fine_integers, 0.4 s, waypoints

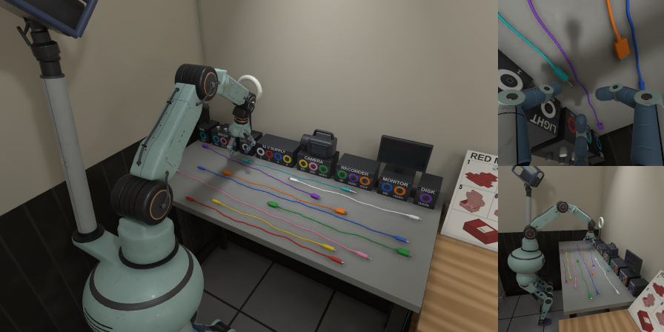R 580 114 71, 0 21 -98, -46 87 18, 53, tips 0 -40 142, 27 16 134, -27 16 134. Base. Camera -436 -607 786, 70 46 -54, 52 -85 -4
58026,11429,7120,-7304,29872,3124,5289,0,-4008,14185,2729,1597,13439,-2729,1598,13439,0,0,0

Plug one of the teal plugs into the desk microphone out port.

58596,8247,7020,-6526,30148,2666,3320,0,-2457,13277,2034,1165,13317,-2034,1165,13317,-13,-2,0
